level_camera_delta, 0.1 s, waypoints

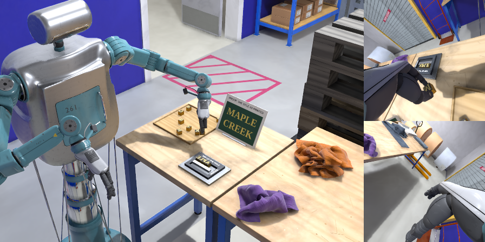R -277 995 1146, 0 100 0, 71 0 -71, 96, tips 15 -12 123, 21 106 124, 4 106 125. L 81 1181 1751, 0 100 0, -6 0 100, 8, tips 15 -31 124, 15 -64 126, 7 -43 64. Base. Camera 1274, -1 54 84, 100 1 0

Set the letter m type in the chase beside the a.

R500500500500500500500 L515499425500536501492t501488497i502512497m500499499 B500500500
